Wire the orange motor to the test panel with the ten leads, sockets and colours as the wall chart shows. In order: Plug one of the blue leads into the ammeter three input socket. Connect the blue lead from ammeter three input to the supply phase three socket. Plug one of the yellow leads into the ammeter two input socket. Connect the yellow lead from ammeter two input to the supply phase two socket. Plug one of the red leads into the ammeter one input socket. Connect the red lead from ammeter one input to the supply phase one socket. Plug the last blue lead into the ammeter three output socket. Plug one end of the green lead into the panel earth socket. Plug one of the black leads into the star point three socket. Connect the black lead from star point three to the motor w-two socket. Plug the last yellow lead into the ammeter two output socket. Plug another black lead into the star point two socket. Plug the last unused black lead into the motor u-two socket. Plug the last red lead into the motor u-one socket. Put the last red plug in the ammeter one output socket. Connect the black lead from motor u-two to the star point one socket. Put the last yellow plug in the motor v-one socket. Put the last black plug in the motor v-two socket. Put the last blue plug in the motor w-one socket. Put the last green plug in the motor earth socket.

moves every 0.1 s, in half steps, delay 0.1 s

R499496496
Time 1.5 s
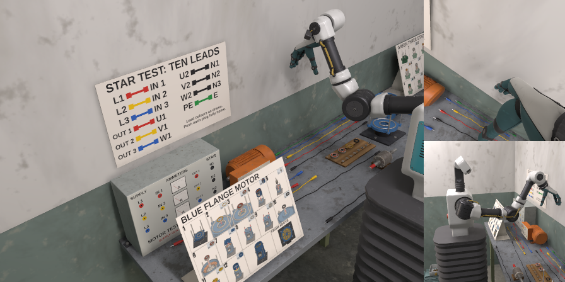C532 R577647612500600500438500579096t515488623i521606624m504606625r487607622l472604602e614662553

R499490496
R501476496e502480500
R501460496e502462500
R501448496e502452498
R499458496e502460498
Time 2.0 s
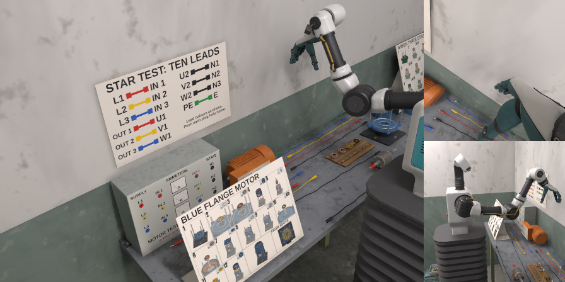C532 R577641612500600500438500579096t515488623i521606624m504606625r487607622l472604602e614657553

R498472498e502472498
hold
hold
hold
hold
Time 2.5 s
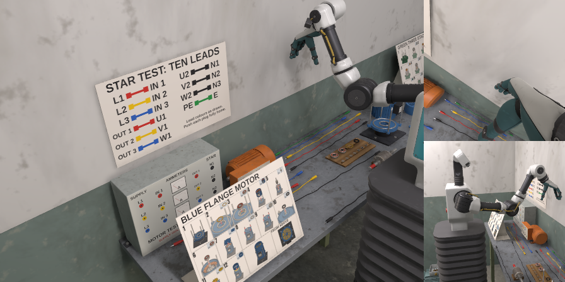C532 R577637612500600500438501579096t515488623i521606624m504606625r487607622l472604602e614651553

hold
hold
Rt509505502i500504498m500501500
Rt540529500i501512494m500511498r500505499l500501499
Rt559560485i504528483m500526493r498515494l497504497
Rt549584465i505536474m500535486r497524488l493512491
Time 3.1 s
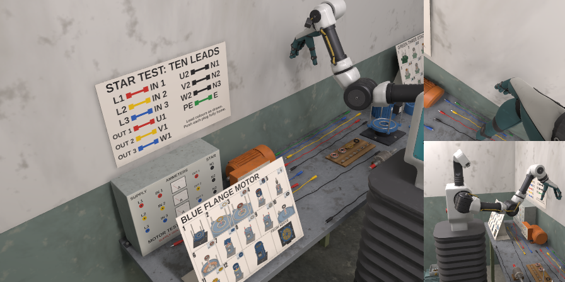C532 R577637612500600500438500579096t528494625i521607624m504609625r487608621l472604602e614651553

Rt507588452i505529476m501530483r496526484l489518485
Rt482562464i503514486m501518487l491516485
Rt483529482m500511490l494510488
Rt489508497i501500500m500502498l498503496
Rt494496507i501495505m500466519r500485510l499500500
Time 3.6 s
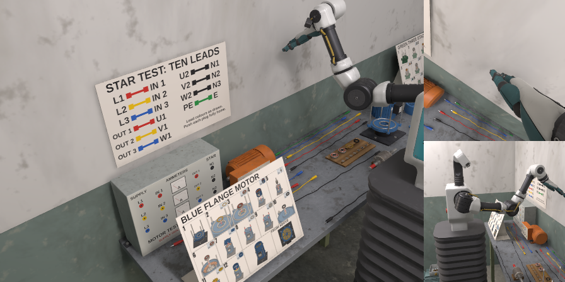C532 R577637612500600500438500579030t562600576i527641601m505649606r483638605l461621588e614651553

Rt490489514i502484513m500411512r503435515l504469517
Rt483482516i502475517m501395469r506403482l513428506
Rt478484511i502483511m501428440r507419449l516420472
Rt482489504i501490505r504462444l510448453
Rt490494502i500498500r501494470l505486462
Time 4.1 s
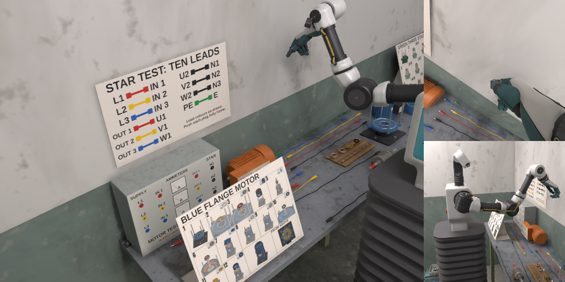C532 R577637612500600500438500579000t542585593i529615620m505541586r489542593l472551595e614651553

Rt498496500i500499500m500500494l503501484
Rt500497501m500500498r500501494
Rl501500497 B500501504
Rt500499500 B499504514
Ri501503498 B497508527
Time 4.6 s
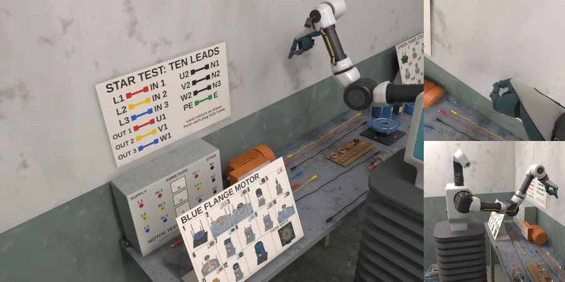C532 R576637612500600500438500578000t533578595i528607624m505540564r490537560l478538555e614651552

B496512539
B495516550
Ri500504498 B494519559
B493521567
B492522574
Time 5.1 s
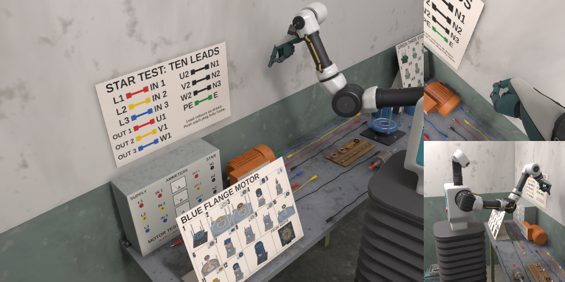C532 R552637593500600500427500568000t533578594i529606624m505540564r490537559l478537554e598651540

B492523577
B492523577
B492523576
B492522572
B493521567
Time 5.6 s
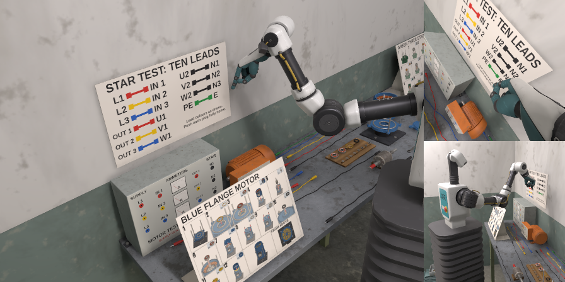C532 R517637551500600500411500545000t533578594i528606624m505540564r490537559l478537554e576651514

B494518559
B495515549
B496511538
B498508526
B499504512
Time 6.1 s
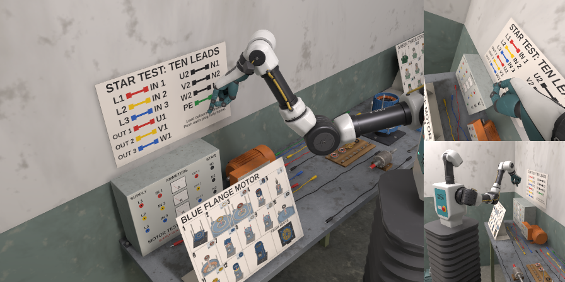C532 R499637515501600500403500526000t533578594i528606624m505540564r490537559l478537554e564651491

hold
hold
hold
hold
hold
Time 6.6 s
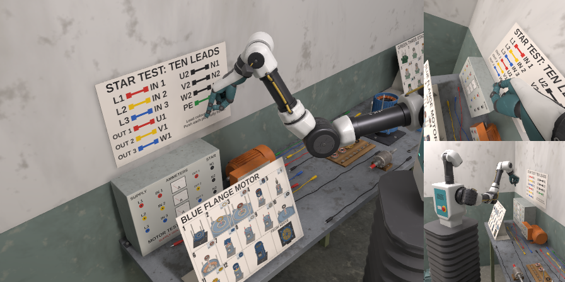C532 R498637512500600500403500524000t533578594i528606624m505540564r490537559l478537554e563651488

R504504503500502502500
R507516518501502506500
R514534540502504513500
R521550555500508518500
R529562565500510518500
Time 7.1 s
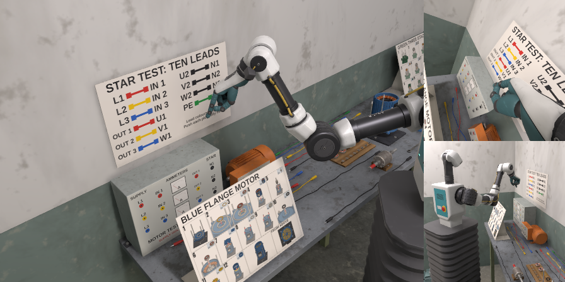C532 R499641516496600500403496525000t533578594i528606624m505540564r490537559l478537554e565657490

R535570570502512519500
R540572572503512517500
R545572568502514513500
R548568567500514508500
R549568567499514506500
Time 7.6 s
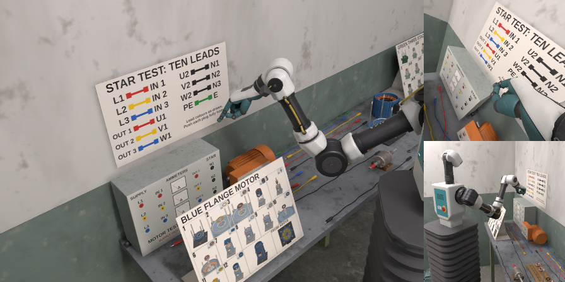C532 R507659535481598502408481535000t533578594i528606624m505540564r490537559l478537554e578680502

R552566566499512504500
R554568564498512502500
R556568565498514500500
R557566563498514498500
R557566563497514495500
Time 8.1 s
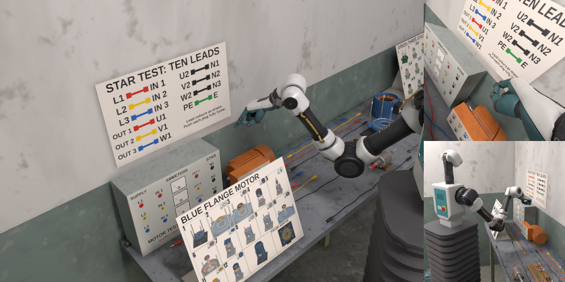C532 R520678553478598504414479546000t533578594i528606624m505540564r490537559l478537554e600696520

R559566563497514495500
R559564563497514495500
R559564561497512493500
R561564561495514493500
R563566562495514493500
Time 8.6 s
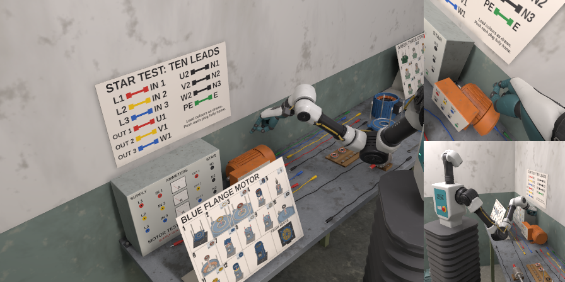C532 R536696570483598503419484557000t533578594i528606624m505540564r490537559l478537554e628697539

R561564561495514493500
R563564562495512493500
R563562560495512493500
R563560560495514493500
R565560560495514493500
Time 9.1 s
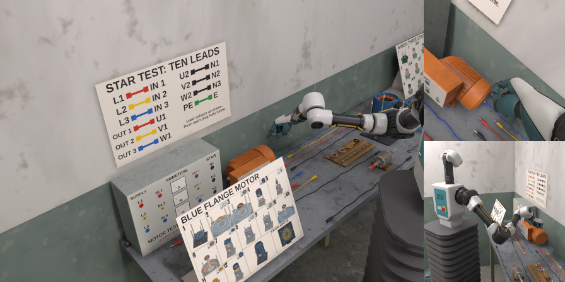C532 R552714587490599500426492567000t533578594i528606624m505540564r490537559l478537554e654684554

R565560560495512495500
R565558560495512495500
R564556558497512495500
R548554547496510497500
R528550532
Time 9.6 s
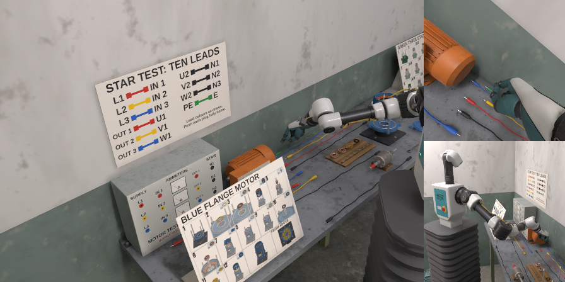C532 R570730603494600497434499575000t533578594i528606624m505540564r490537559l478537554e666669561

R511538517500502500500
R499524504
hold
R498502498
hold
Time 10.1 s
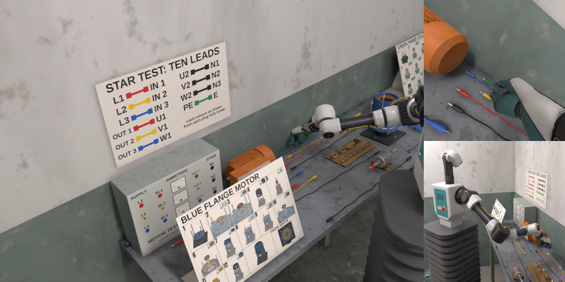C532 R573739607495600496436500577000t533578594i528606624m505540564r490537559l478537554e665676557

hold
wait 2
R499496496
R499494494
R499494496
hold
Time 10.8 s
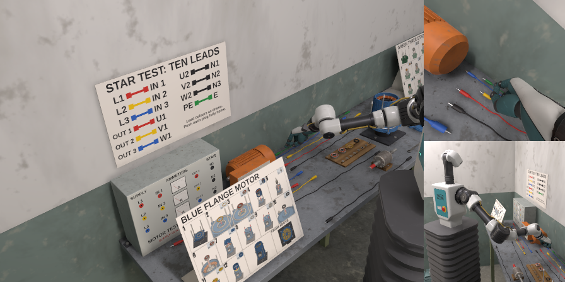C532 R573739607495600496436500577000t533578594i528606624m505540564r490537559l478537554e665676557

R498496498
hold
hold
R500512502
R499530506
R499542504
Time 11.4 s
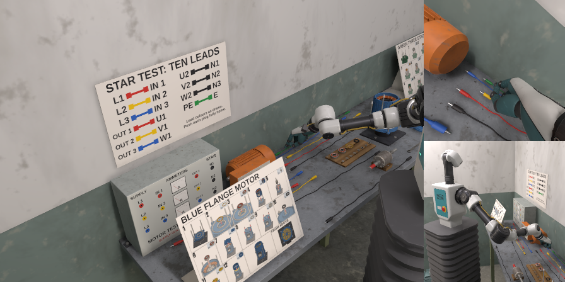C532 R573741607495600496436500577000t533578594i528606624m505540564r490537559l478537554e664677557

R498542500
R498536498500500500500
R498526498
R501514496
R503504495
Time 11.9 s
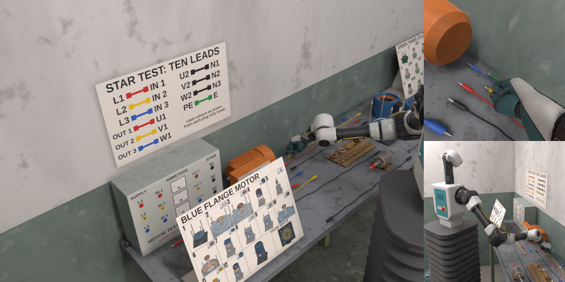C532 R573750608495600495436500577000t533578594i528606624m505540564r490537559l478537554e660686551

R508500491
R509498486
R509496484
R509496486
R504486493
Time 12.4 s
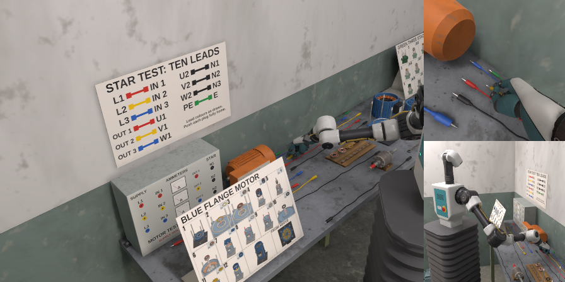C532 R575751605495600496436500577000t533578594i528606624m505540564r490537559l478537554e663686550

R496476501
R478466518
R463466531
R451474541
R449490541
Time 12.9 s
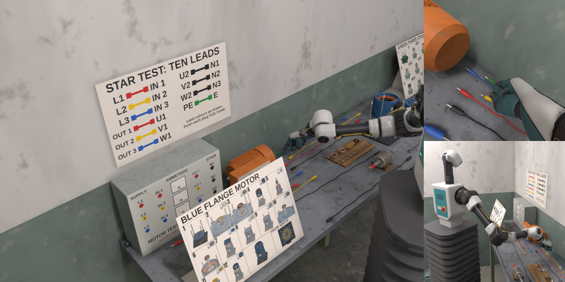C532 R570745610495600495436500577000t533578594i528606624m505540564r490537559l478537554e660684553

R461504533
R475512521
R490518510
R497520504
R500518500
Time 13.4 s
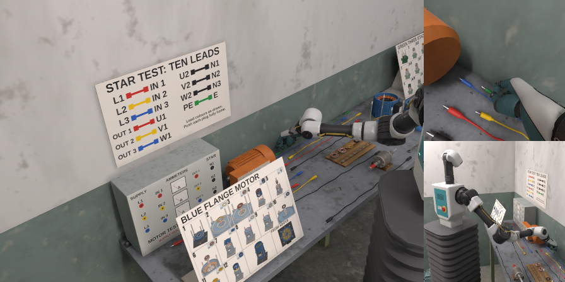C532 R563748617495600495436500576000t533578594i528606624m505540564r490537559l478537554e644689550

R500512498
R501506496
R506502493
R511498488
R514496480
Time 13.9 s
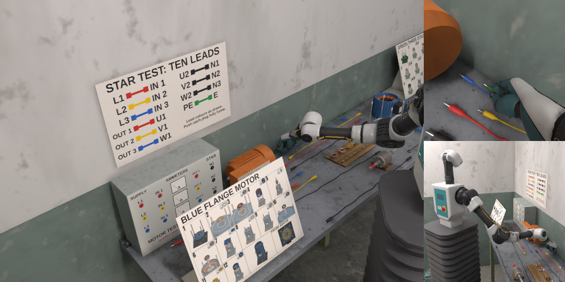C532 R563751616495600495436500577000t533578594i528606624m505540564r490537559l478537554e643691548

R517496475
R520496473
R517496477
R514496480
R509496487
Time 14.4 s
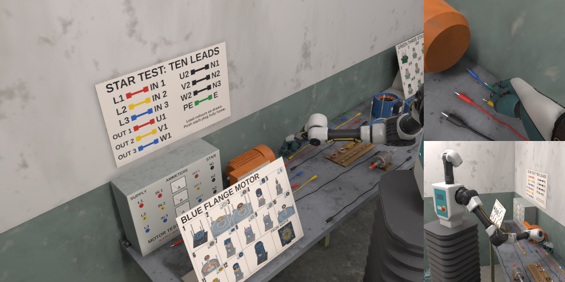C532 R567751611495600496436500577000t533578594i528606624m505540564r490537559l478537554e651690549

R504492493i501503498
R501480496i501504497
R503464496
R512444490i500504498
R520436484
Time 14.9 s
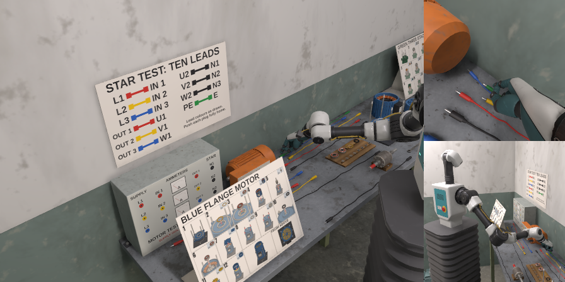C532 R569746610495600496436500577000t533578594i528607624m505540564r490537559l478537554e655688550

R517456485
Ri501504498
R499496496
hold
hold
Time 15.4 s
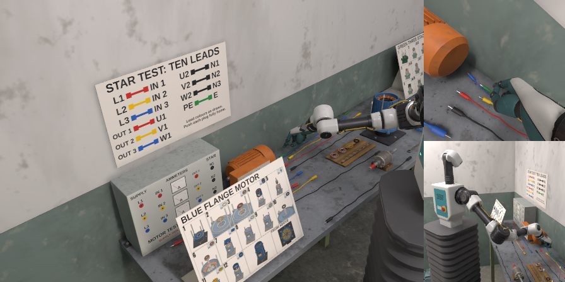C532 R571739607495600496436500577000t533578594i528606624m505540564r490537559l478537554e663679556

hold
R500496498
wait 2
R488512510
R476526519
R474536517
R481538512
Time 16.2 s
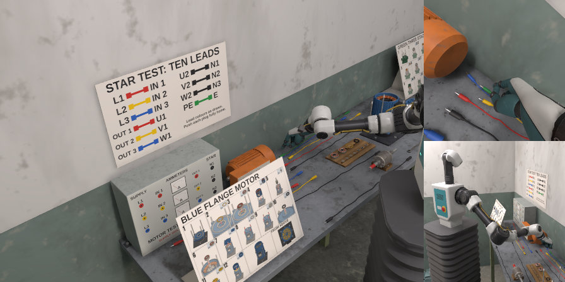C532 R569742610495600495436500577000t533578594i528606624m505540564r490537559l478537554e658684554

R491534506
R498528502
R503516496
R504506493
R509500487
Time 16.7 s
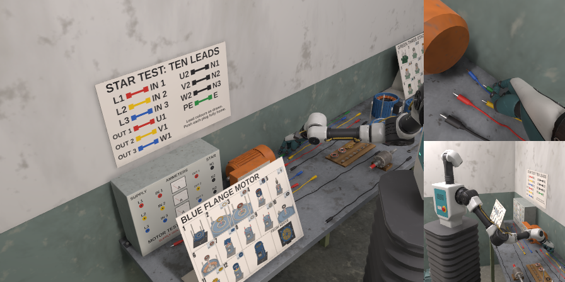C532 R567751612495600495436500576000t533578594i528606624m505540564r490537559l478537554e651690549

R511498484
R511496484
R509496486
R506496491
R501494494
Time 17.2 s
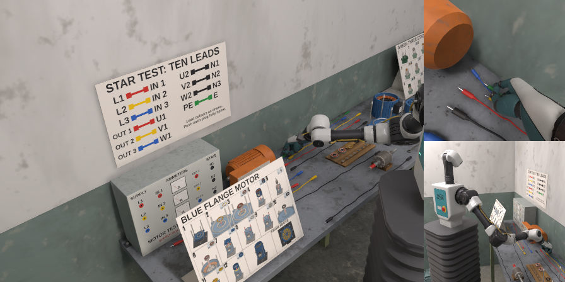C532 R569751609495600496436500577000t533578594i528606624m505540564r490537559l478537554e655690549

R492482498
R482470498
R460464488
R442470476
R431484469
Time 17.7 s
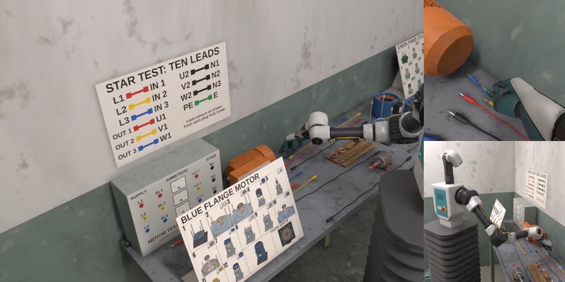C532 R565747608495600496436500577000t533578594i528606624m505540564r490537559l478537554e653690549

R434498472
R455516479
R475524485
R492524490
R499516496
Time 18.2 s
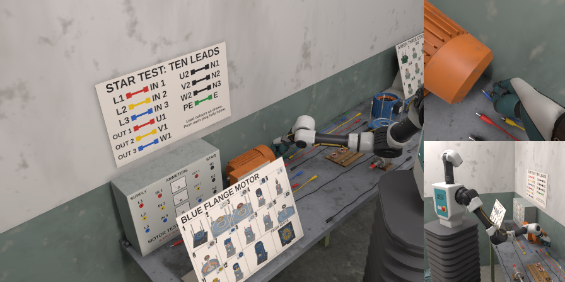C532 R552748602495600495436501577000t533578594i528606624m505540564r490537559l478537554e639697542

R505508497
R506502493
R509498486
R515496479
R517496475
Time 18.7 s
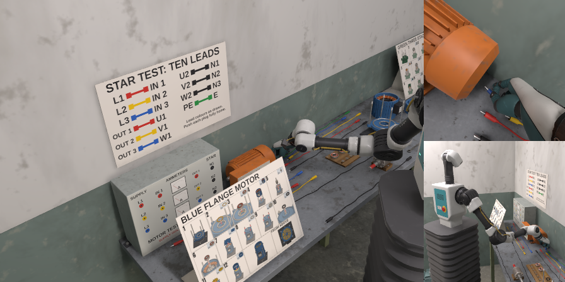C532 R553751600495600495436500577000t533578594i528606624m505540564r490537559l478537554e639698540

R517498475
R514496482
R511496488
R506496493
R501494496
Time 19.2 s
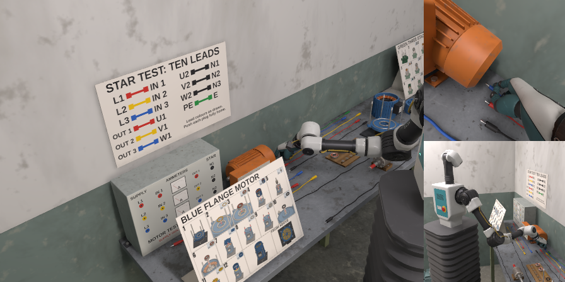C532 R556751596495600496436500577000t533578594i528606624m505540564r490537559l478537554e645699539

R502480500
R508462502
R533442501
R552432496
R542450494
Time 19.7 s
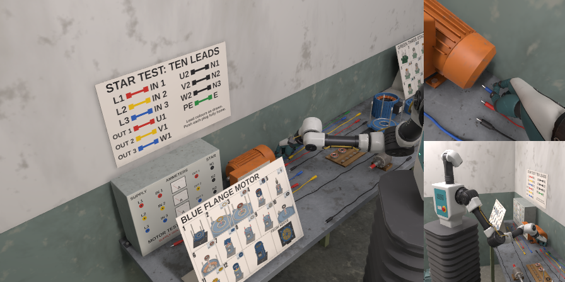C532 R559744596495600496436500577000t533578594i528606624m505540564r490537559l478537554e651695544

hold
hold
hold
hold
hold
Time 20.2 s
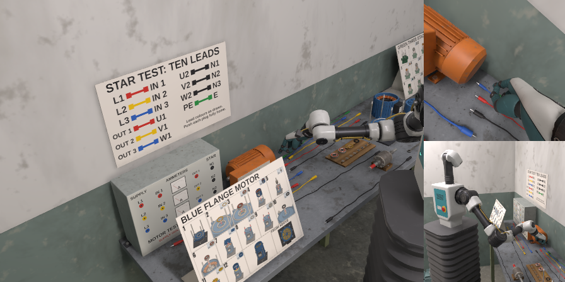C532 R564738596495600496436500577000t533578594i528606624m505540564r490537559l478537554e659688550

hold
R500496498
R501496496
R508492491
R520488482502502500500
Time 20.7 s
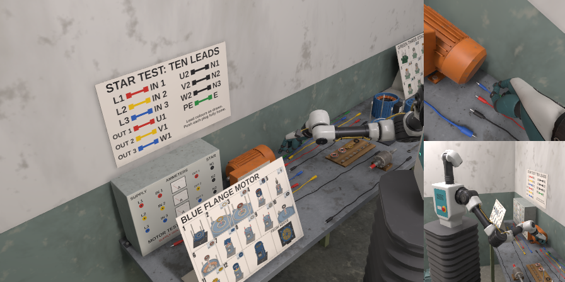C532 R564738595495600495436500577000t533578594i528606624m505540564r490537559l478537554e659688550

R531480459500500500500
R538478434498494500500
R523484419494482499500
R504492411490470500500
R489496414488464500500
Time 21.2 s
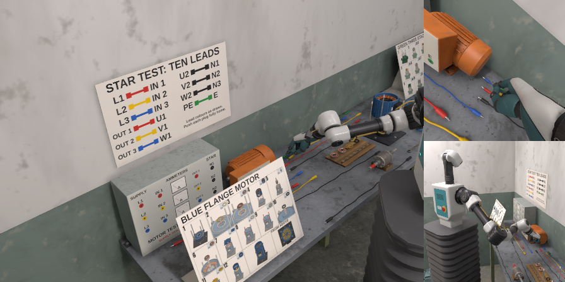C532 R571735584495600495432501573000t533578594i528606624m505540564r490537559l478537554e670677555

R488498420488464500500
R487496422487464502500
R489496422489462504500
R489496422489462506500
R491496423488464508500
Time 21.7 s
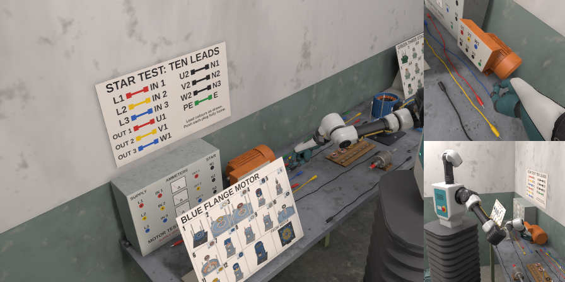C532 R569734562497599483412506547000t533578594i528606624m505540564r490537559l478537554e673677554

R492494421490464508500
R493498425490464508500
R492510437492470509500
R495524454494480507500
R495526473497488504500
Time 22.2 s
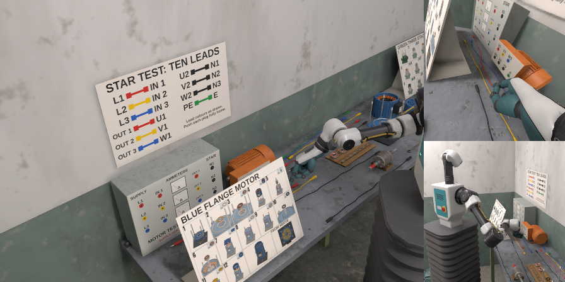C532 R567735543497597474402502518000t533578594i528606624m505540564r490537559l478537554e673683549

R498522487498496502500
R498512498
hold
hold
hold
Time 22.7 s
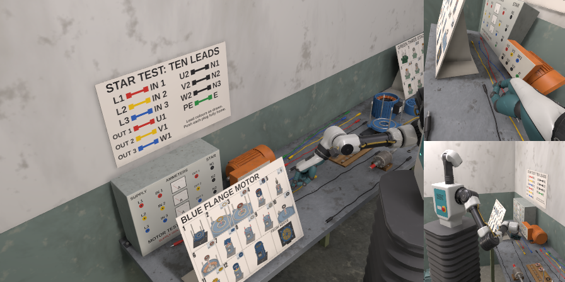C532 R567740540496596472401500513000t533578594i528606624m505540564r490537559l478537554e673689543

hold
R483514492
R470532486500498500500
R475542485
R489540492
R498532498
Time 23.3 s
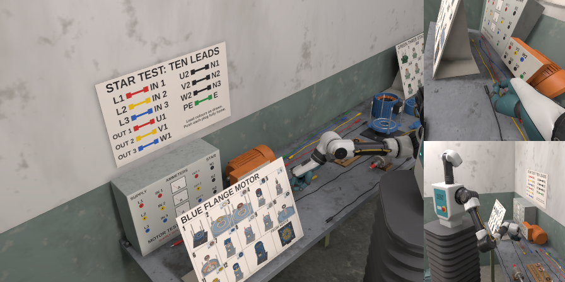C532 R563745538497596472401500512000t533578594i528606624m505540564r490537559l478537554e668698534

R500520498
R511510488
R524504474
R537500461
R543498452
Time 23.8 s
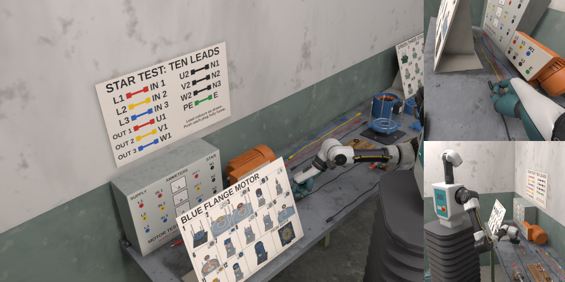C532 R565751536496596472401500512000t533578594i528606624m505540564r490537559l478537554e669700529

R548498447i500504497
R546498446i500504497
R543498452i500504497
R537498459
R527498469i501504498
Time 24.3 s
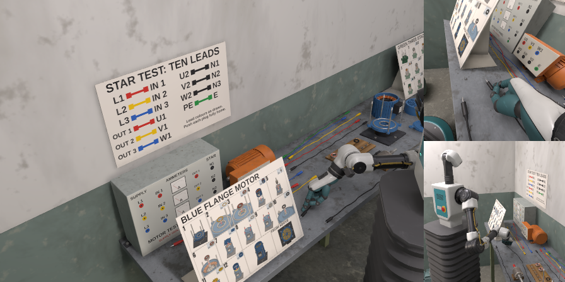C532 R577751523496596473401500512000t533578594i528607624m505540564r490537559l478537554e682699520

R518498481
R508498491
R500496498
R495482503
R494466511
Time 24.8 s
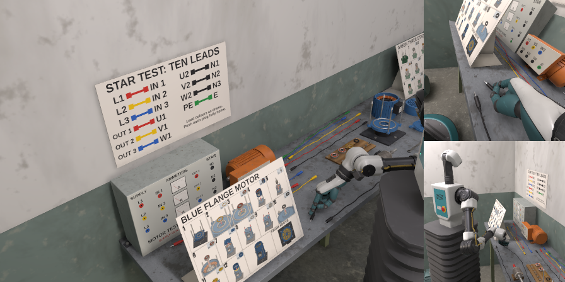C532 R582751519496596472401500512000t533578594i528607624m505540564r490537559l478537554e686698516

R497456524
R499452535
R499452543
R497460532
R497478514
